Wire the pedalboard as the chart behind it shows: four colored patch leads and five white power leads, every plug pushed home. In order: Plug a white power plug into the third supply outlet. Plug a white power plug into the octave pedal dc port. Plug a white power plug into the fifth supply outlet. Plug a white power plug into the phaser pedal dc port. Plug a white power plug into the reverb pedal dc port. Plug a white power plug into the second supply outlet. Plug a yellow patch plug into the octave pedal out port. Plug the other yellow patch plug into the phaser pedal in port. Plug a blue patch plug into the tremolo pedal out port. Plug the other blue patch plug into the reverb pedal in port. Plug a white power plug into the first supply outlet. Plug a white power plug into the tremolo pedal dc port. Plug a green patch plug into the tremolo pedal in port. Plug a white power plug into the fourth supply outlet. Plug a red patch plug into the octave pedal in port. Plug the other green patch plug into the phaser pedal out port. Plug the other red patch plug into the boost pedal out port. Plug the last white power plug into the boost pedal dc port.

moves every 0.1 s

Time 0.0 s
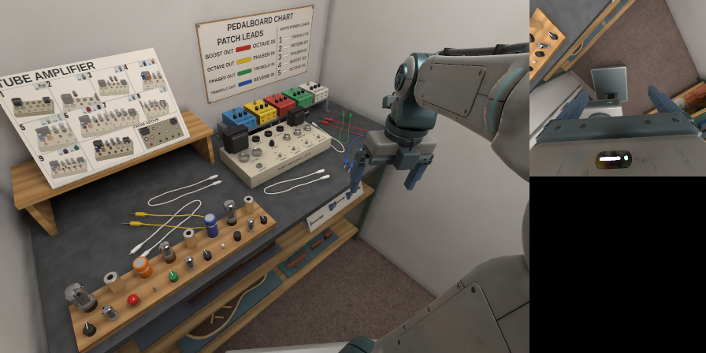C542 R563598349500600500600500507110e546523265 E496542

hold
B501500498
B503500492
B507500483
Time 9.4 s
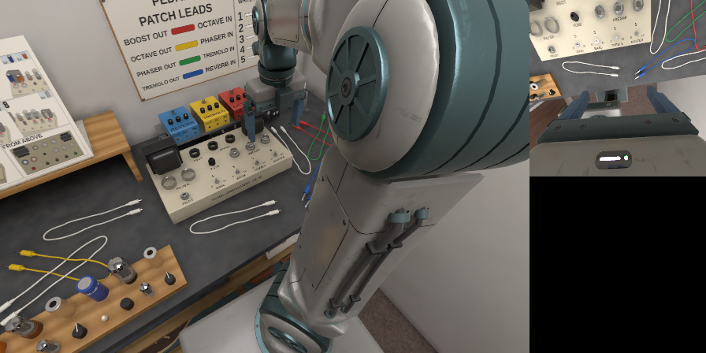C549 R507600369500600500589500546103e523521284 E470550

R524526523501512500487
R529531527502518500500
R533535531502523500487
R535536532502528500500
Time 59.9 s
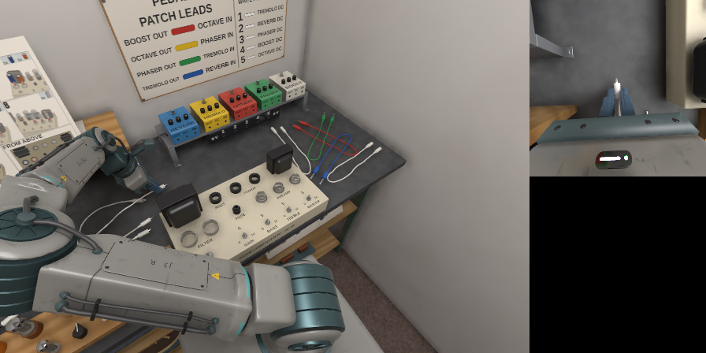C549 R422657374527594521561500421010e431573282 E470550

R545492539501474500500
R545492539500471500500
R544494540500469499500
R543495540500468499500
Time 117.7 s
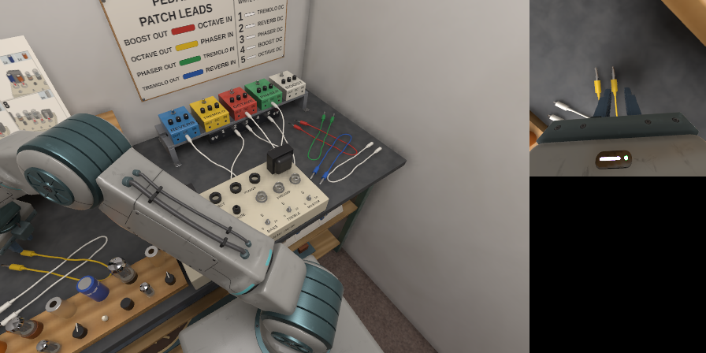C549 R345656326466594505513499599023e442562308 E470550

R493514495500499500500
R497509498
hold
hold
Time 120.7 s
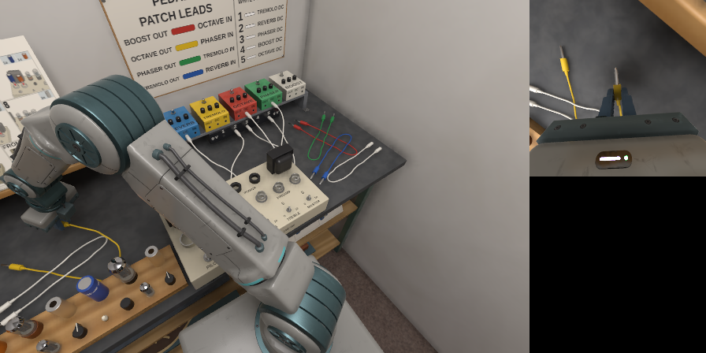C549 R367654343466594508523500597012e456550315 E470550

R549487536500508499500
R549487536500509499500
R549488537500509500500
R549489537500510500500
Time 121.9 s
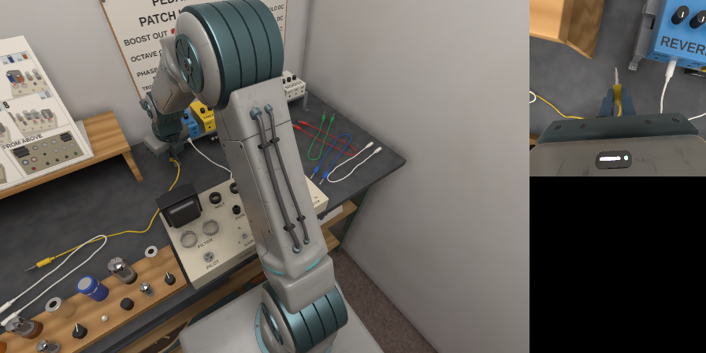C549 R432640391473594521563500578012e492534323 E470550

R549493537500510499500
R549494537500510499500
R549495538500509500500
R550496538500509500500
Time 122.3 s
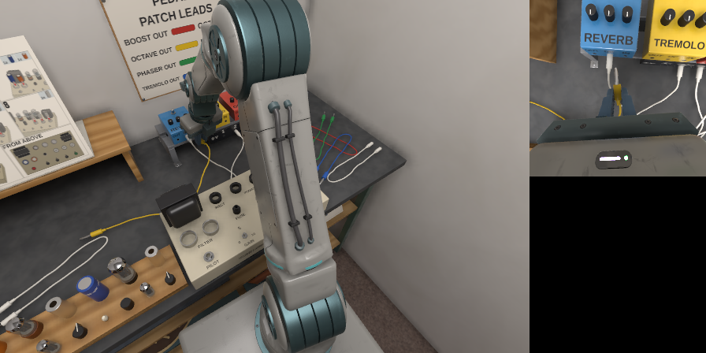C549 R453638407477594524574500568012e500534327 E470550

R549497538500508500500
R547499537500507499500
R544502535501506499500
R540505532501505500500
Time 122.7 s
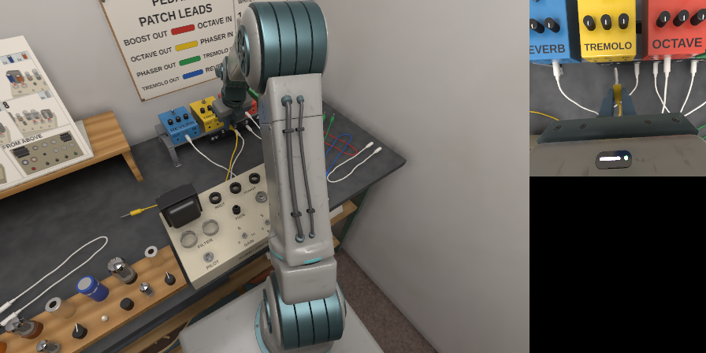C549 R474637423481594527581500559012e506538334 E470550

R532508527500503500500
R524512521500502500500
R512515514
R504515507501501500500
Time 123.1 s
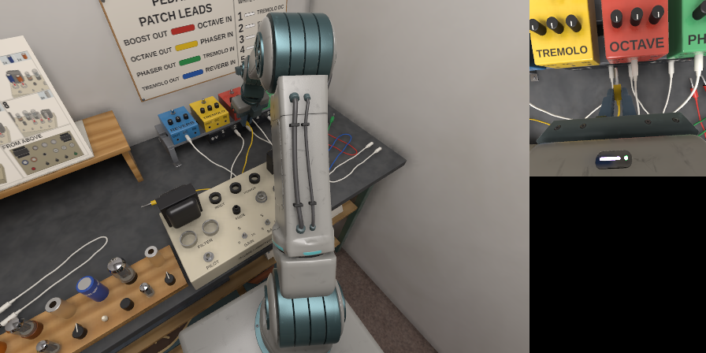C549 R485642432481594527583500556012e510543342 E470550

R500510502
hold
hold
hold
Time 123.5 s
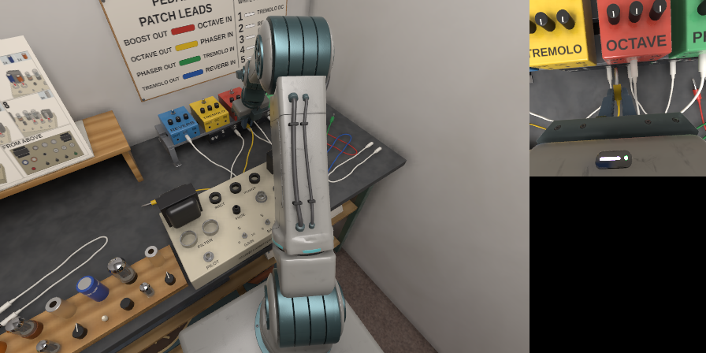C549 R485645433481594528583500556012e510544343 E470550

R500499501499500500500
R499498502498500499500
R499498503497500498500
R498498503497500498500
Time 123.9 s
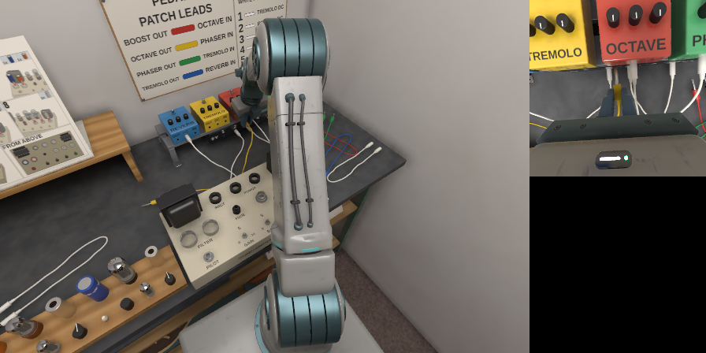C549 R484644434483595525583500556012e509545344 E470550

R497498504
R497499505
R497501505
R497501505
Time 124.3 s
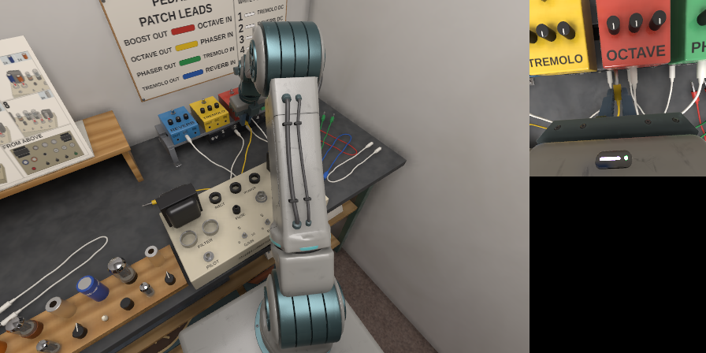C549 R483644436484596524583500556012e508546346 E470550

R496501506
R496501505
R497501505
R496501506
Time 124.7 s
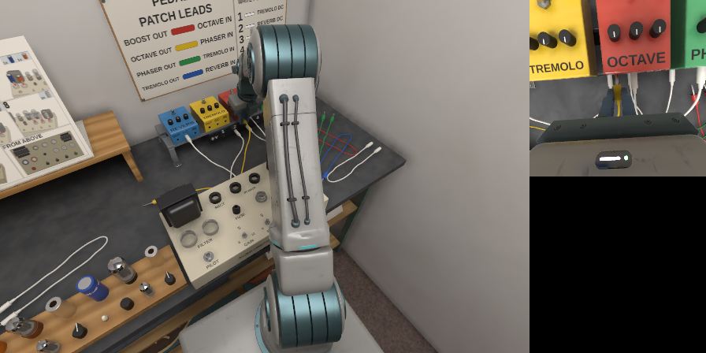C549 R482644438484596524583500556012e507548347 E470550

R495501507
R495501507
R495501507
R495501508
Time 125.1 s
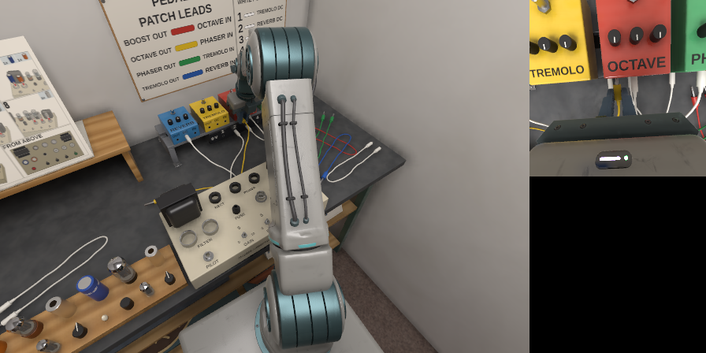C549 R481644439484596523583500556012e506549349 E470550

R494501510
R492501512
R490501514
R499501502501500500500
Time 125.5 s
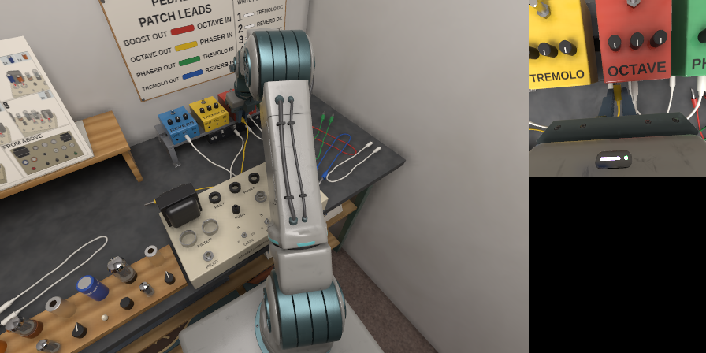C549 R480644440484596523583500556012e505551349 E470550

hold
hold
hold
R502500497
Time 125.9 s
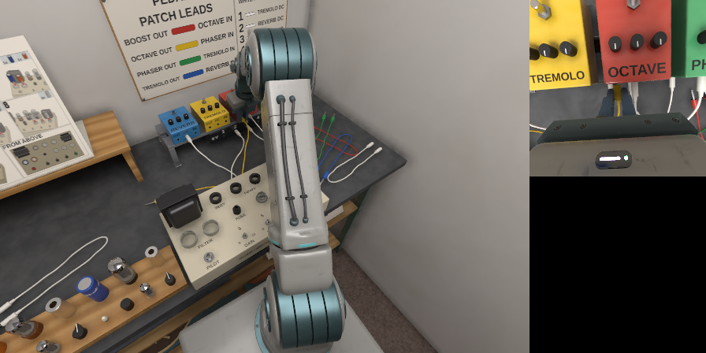C549 R481644440484596524583500556012e506549348 E470550

hold
R502499496500500501500
R502499496501500501500
R502499496501500501500
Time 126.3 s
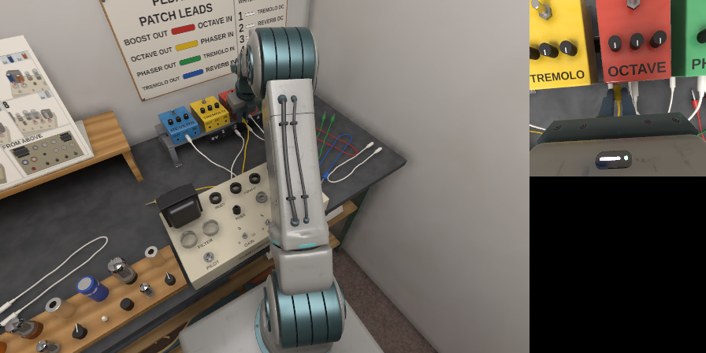C549 R481644439483595525583500555012e507549348 E470550

R502499496501500501500
R502499496501500501500
R501499498
R500499500
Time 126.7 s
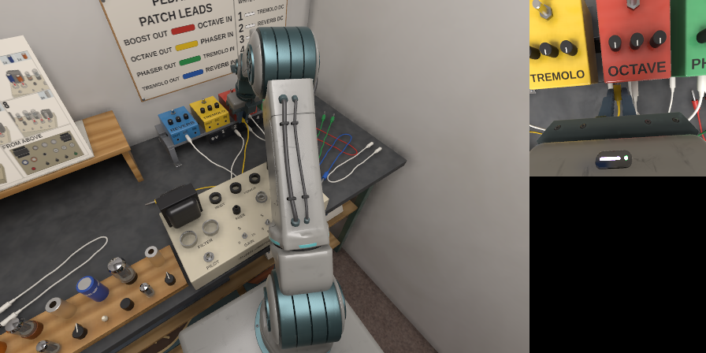C549 R480644440483595526583500556012e507549348 E470550

R499499502
R497499504
R496499506
R495499507
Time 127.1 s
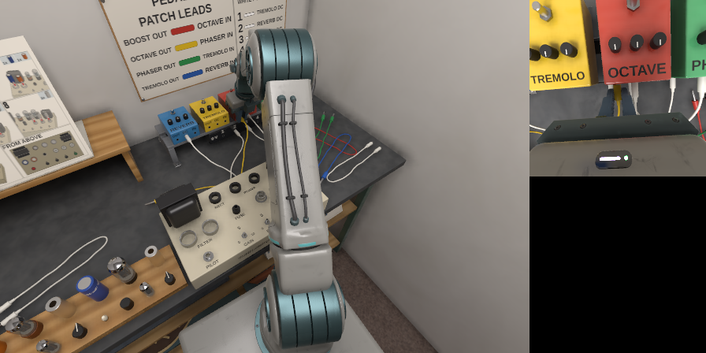C549 R480644441483595525583500556012e506550349 E470550

hold
hold
R497499504
R497499503
R498499501
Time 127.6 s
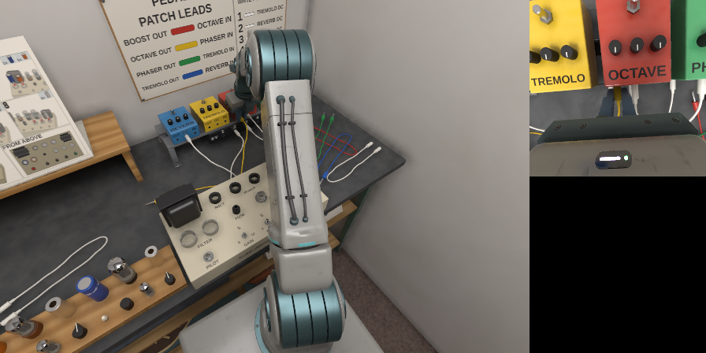C549 R479644441483595525583500555012e506550349 E470550

R500499499
R500499498
R500499498
R500499498
hold
R501499498
R500499499500500500500
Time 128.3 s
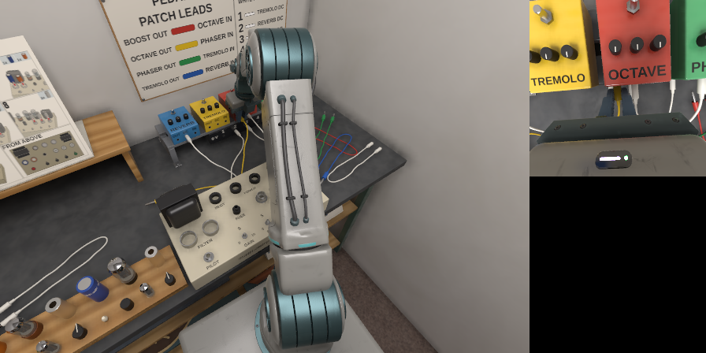C549 R480644441483595526583500555012e506549348 E470550

hold
hold
hold
R500500500
hold
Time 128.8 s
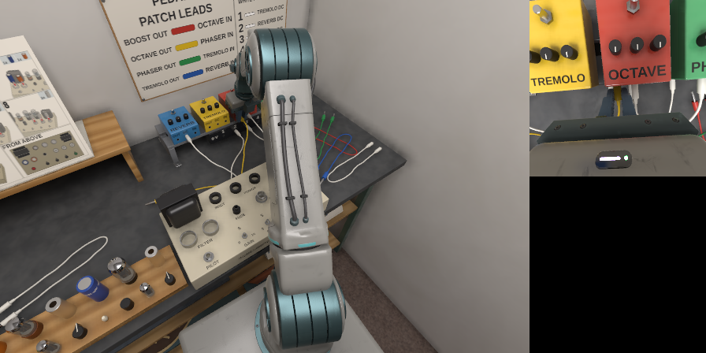C549 R480644441483595526583500555012e506550348 E470550

hold
hold
R500500499500500500510
R501499498
R502499498501499501500
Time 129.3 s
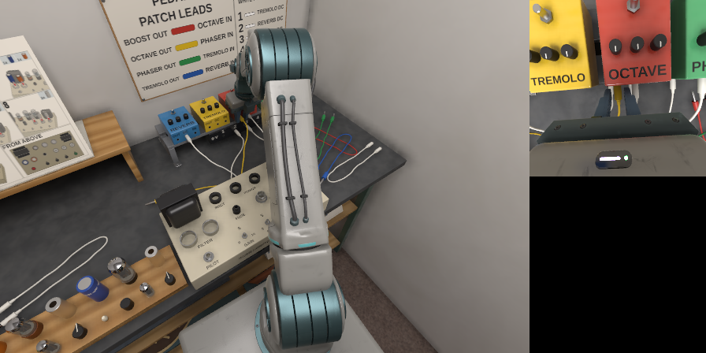C549 R480644440483595526583500555022e506549348 E470550

R501499499
hold
hold
R500499499
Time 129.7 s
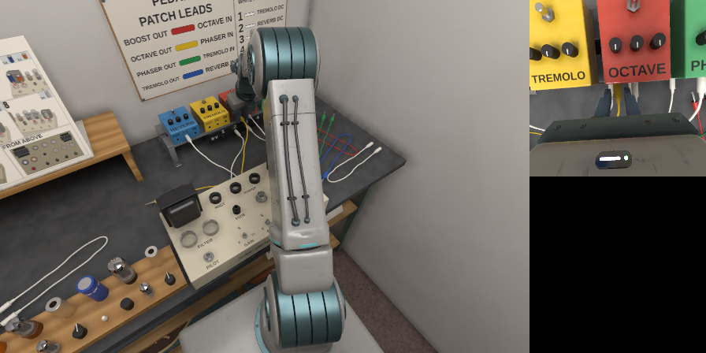C549 R480644440482595527583500556022e507549348 E470550

R502492497
R502483493500499500500
R496478484500496500500
R488479475500492500500
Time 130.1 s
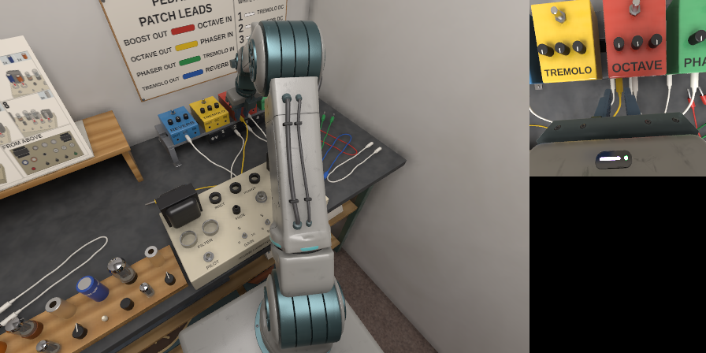C549 R480638437481595526581500558022e508545344 E470550

R477484466500487500500
R469490459500482500500
R464496456500478500500
R462500455500476500500
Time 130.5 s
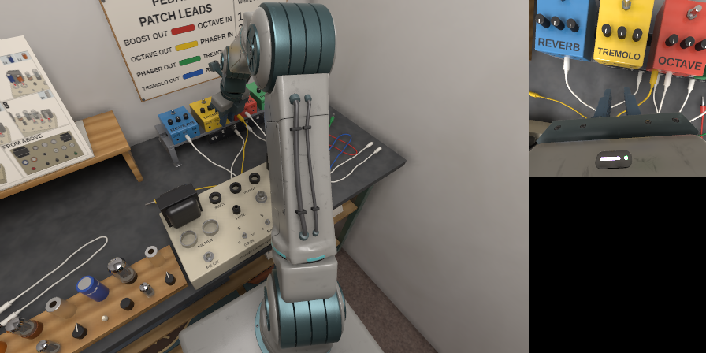C549 R467633420475594521564500577022e508537334 E470550

R462503456500473501500
R462506456500471501500
R463508457500471500500
R462510457500471500500
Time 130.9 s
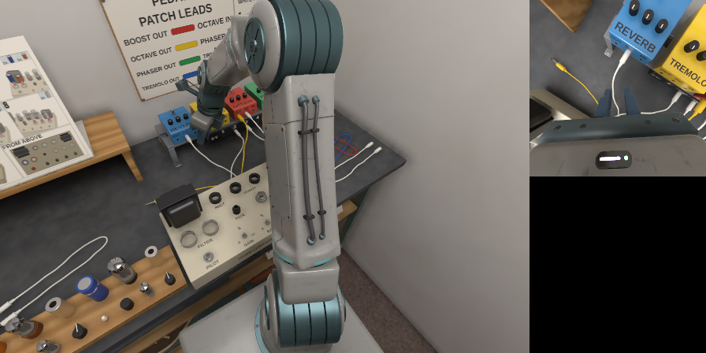C549 R451635401468594510527499596022e508535330 E470550

R462512457500471501500
R463514458499471501500
R464517459499473500500
R465519461500476500500
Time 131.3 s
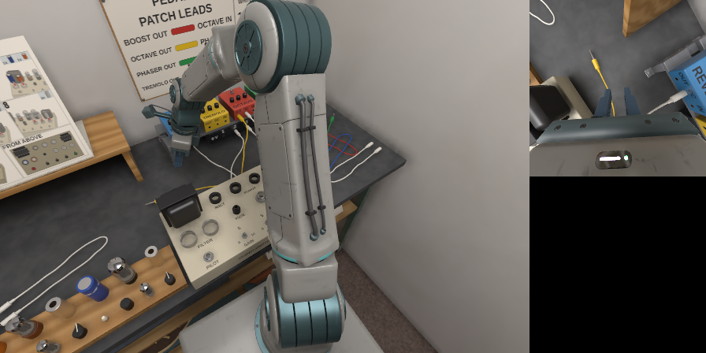C549 R434642382467594495484500599022e504537333 E470550

R469521465500480501500
R474523470500484501500
R480524477500489501500
R485523483500492500500
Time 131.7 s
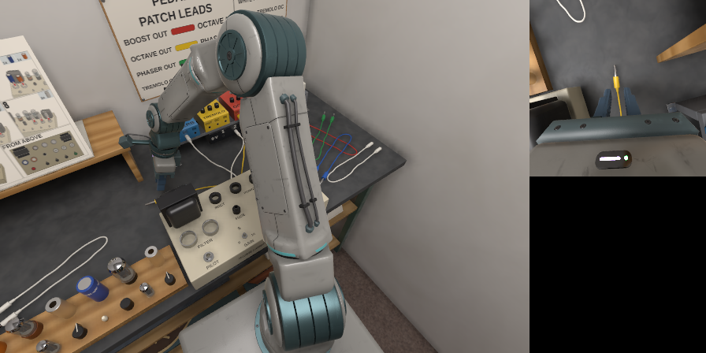C549 R423652369468594487460499592022e498542338 E470550

R492521491500495500500
R497518497
R499510499
R500503500
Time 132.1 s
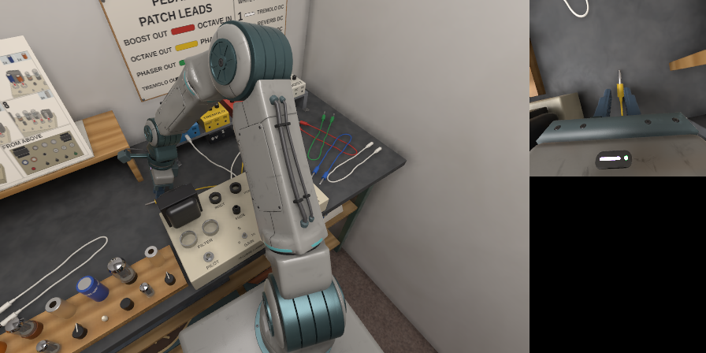C549 R420659367469594485456499590022e495546342 E470550

hold
hold
R500503502499501500500
R499506504499502500500
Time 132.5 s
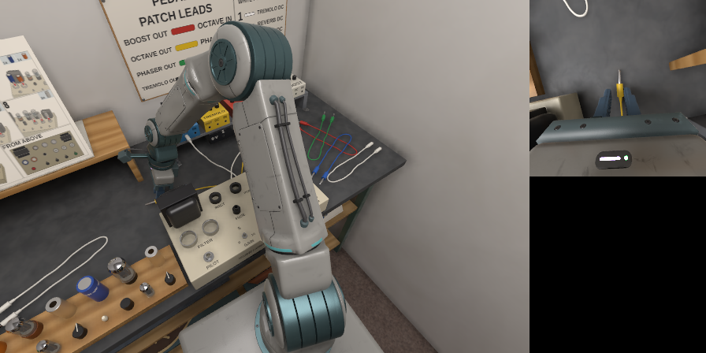C549 R420660367469594485457500590022e495546342 E470550

R499508504
R499508502
R500510500
R501511500
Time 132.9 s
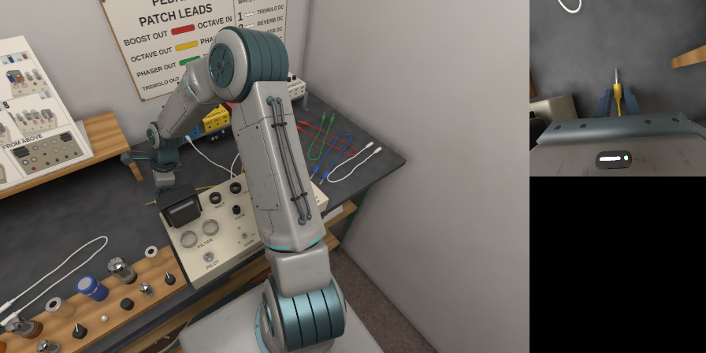C549 R420663368468594485458500591022e494549345 E470550

R501510500
R500507500
hold
R500501500
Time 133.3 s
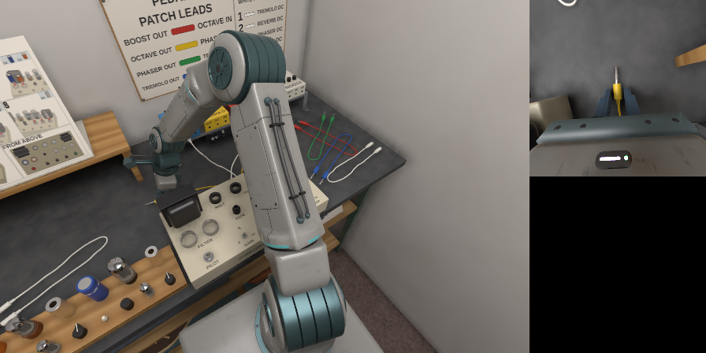C549 R420666368468594485458500591022e493550346 E470550

R500501500500500499477
hold
hold
hold
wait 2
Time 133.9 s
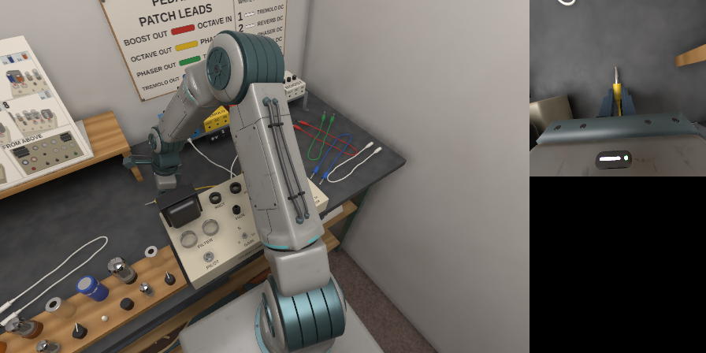C549 R420666368469594486458500591012e493550346 E470550

R503492502
R507482506500501500500
R514472511500503501500
R521467516499506500500
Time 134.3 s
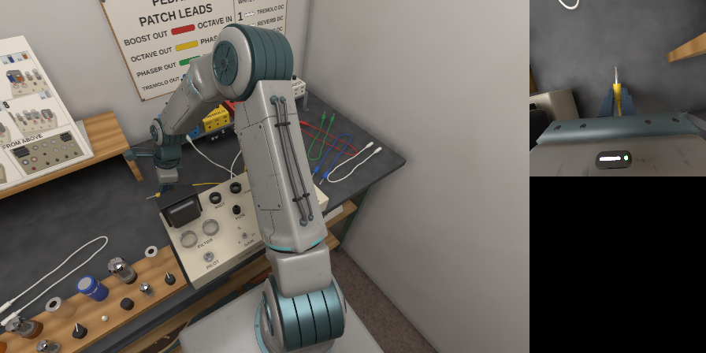C549 R424659371469594486460500591012e497546343 E470550

R529464522499509500500
R535464525500511500500
R541468528500514500500
R544472530500516500500
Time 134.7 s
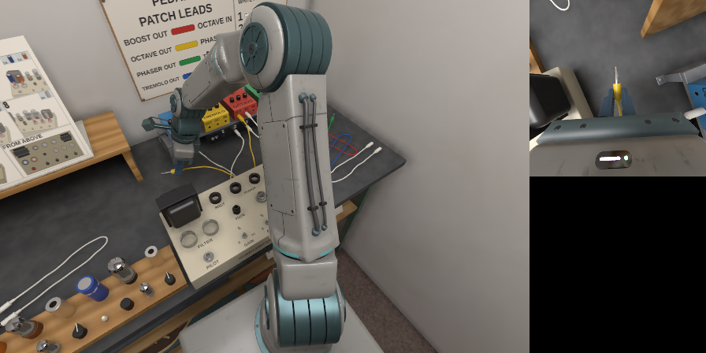C549 R438644381467594491476500597012e508538335 E470550

R545477532500517500500
R547480532500519500500
R548483533500520500500
R549486533500521500500
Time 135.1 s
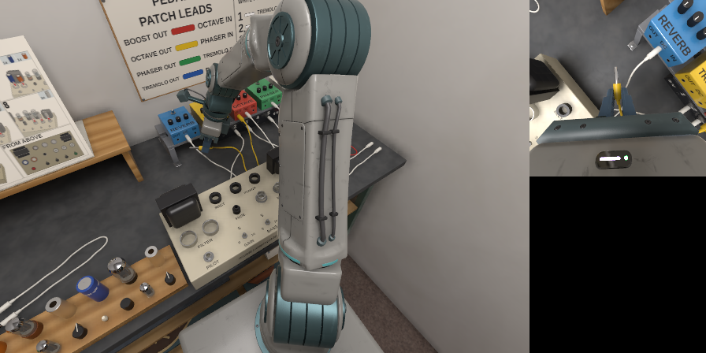C549 R459635395465594501504500600012e516534330 E470550

R549489534500521500500
R549490535500521500500
R549492535500522500500
R550495536500522500500
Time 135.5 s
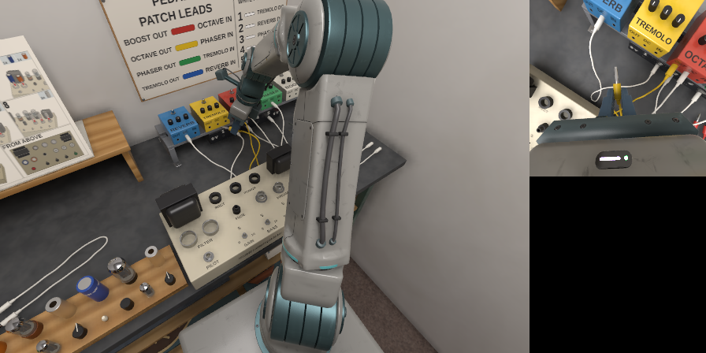C549 R480630410467594512536501593012e521534329 E470550

R550497537500521500500
R549500537500520500500
R548502538501519500500
R547505539501518500500
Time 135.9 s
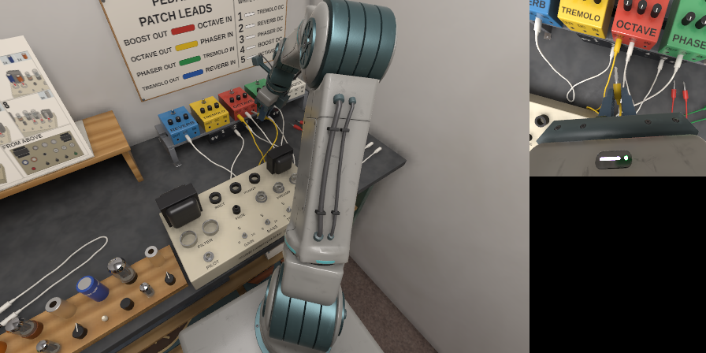C549 R502630426472594521562501578012e526538335 E470550

R545508540500517500500
R541511541500515500500
R534515540501512499500
R525518537501510499500
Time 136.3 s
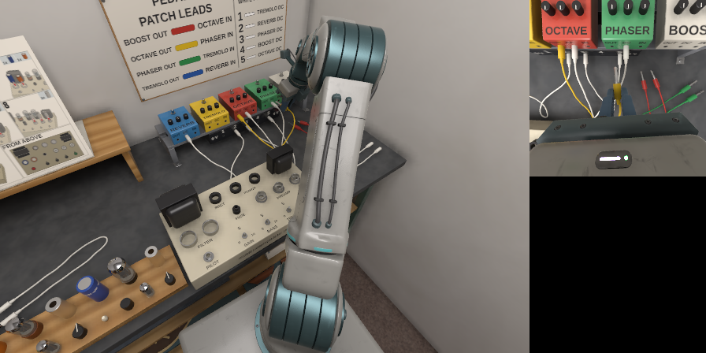C549 R520635444477594527578501563012e530548346 E470550

R513520531501507500500
R503520525501505500500
R497517518
R495513512500501500500
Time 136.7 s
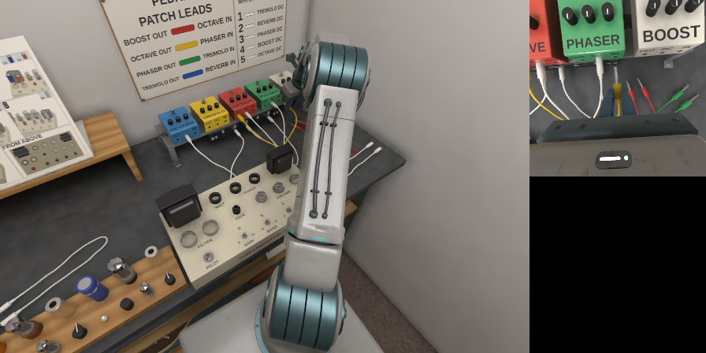C549 R523643455480593529583501556012e530558355 E470550

R496507506
hold
R500499500
hold
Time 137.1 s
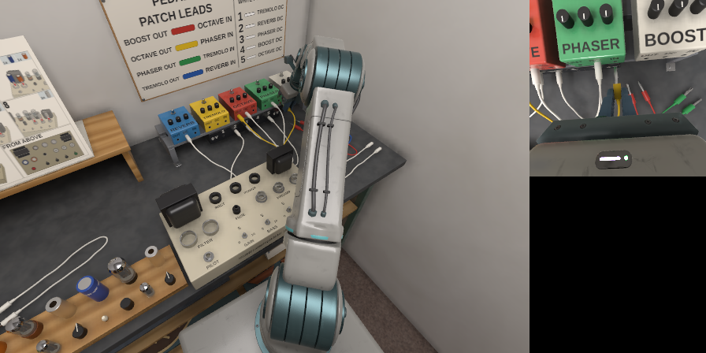C549 R522645457480593529583501556012e529560357 E470550

hold
R499499502500500499500
R498498503499500498500
R497498504
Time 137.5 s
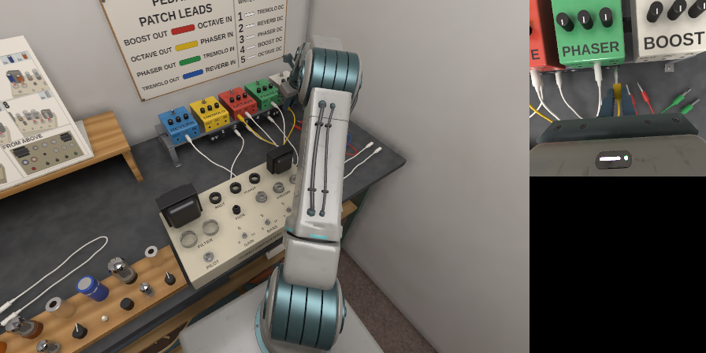C549 R522644458481594528583500556012e528561358 E470550

R497499505
R497500505
R497500504
R497499504
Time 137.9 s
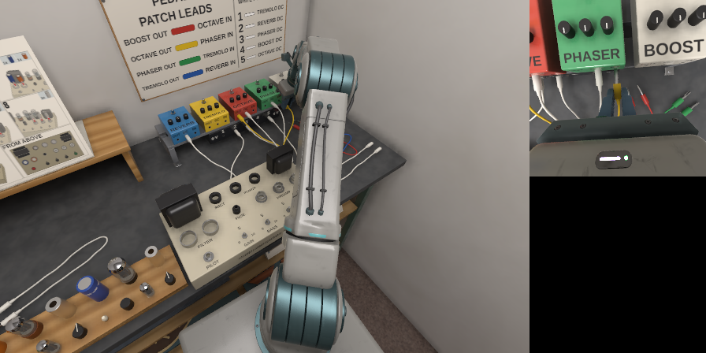C549 R520644460481594528583500556012e527563359 E470550

R496501505
R497501505
R497500505
R496500506
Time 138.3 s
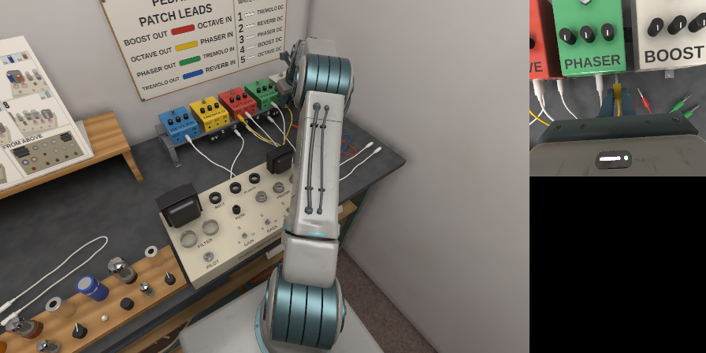C549 R519644461481594528583500556012e526565361 E470550

R496501507
R496501507
R496501506
R495501507
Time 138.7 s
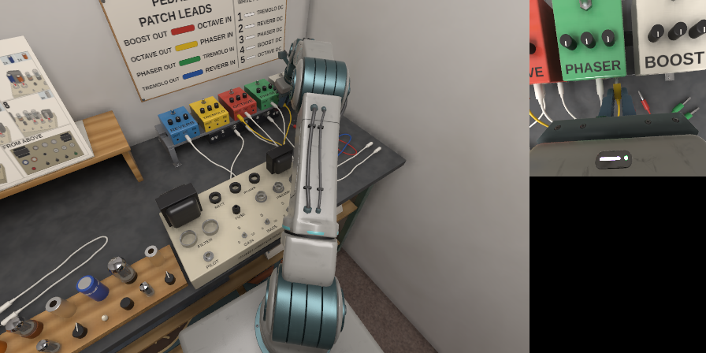C549 R518644463481594527583500556012e525567362 E470550

R494501509
R493501510
R492501512
R491501514
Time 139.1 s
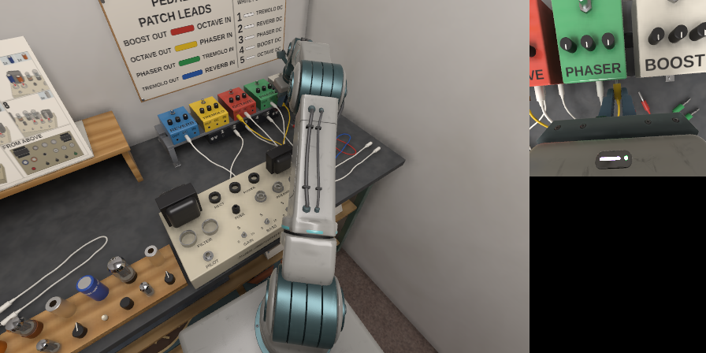C549 R517644465481595527583501556012e524569364 E470550

R491501513
hold
R495500507
R496500505
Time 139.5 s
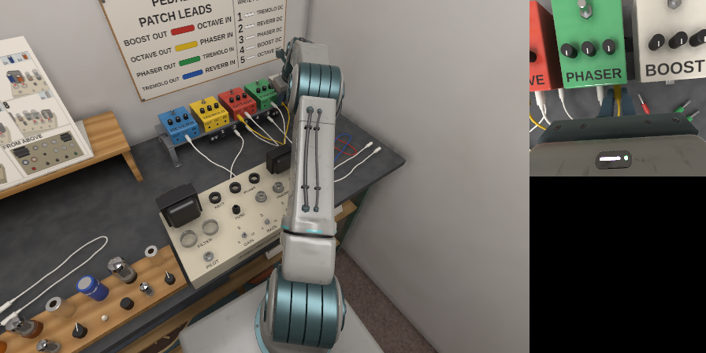C549 R517644465482595527583500556012e524570364 E470550

R498500503
hold
R498500502
R498500503
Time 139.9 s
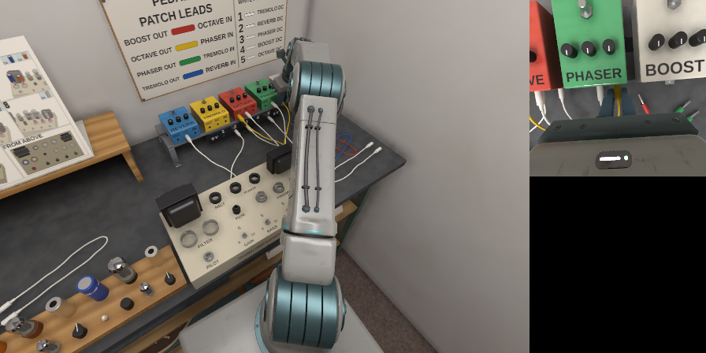C549 R517644465482594528583500556012e524569364 E470550

hold
R500500501500500500500
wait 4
R500500500
hold
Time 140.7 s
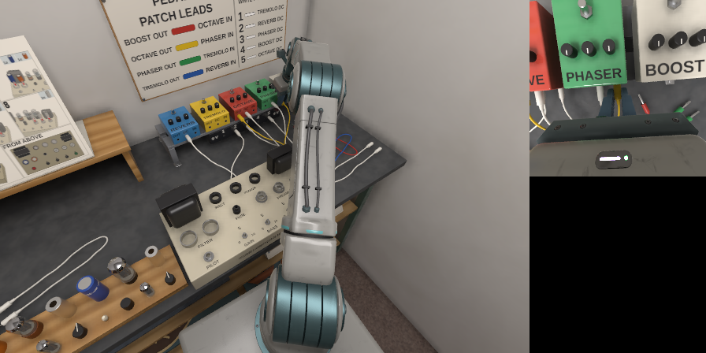C549 R517644465482594528583500556012e524569363 E470550

hold
hold
R500500501500500500511
hold
R499500501501500500500
